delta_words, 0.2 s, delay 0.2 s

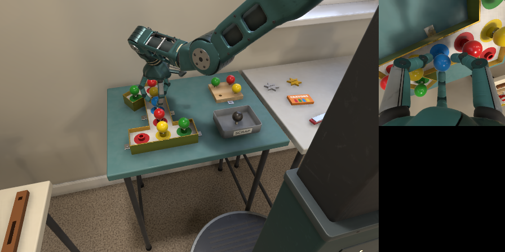R -128 555 742, -10 98 -14, -60 -17 -78, 43, tips 0 -30 153, 26 15 153, -26 15 152. Base. Camera 637, 0 68 73, 100 1 0

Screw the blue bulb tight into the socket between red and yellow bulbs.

R left 1 down 2 near 1 ccw 48 close 1t500500500i500500500m500500500 B500500500
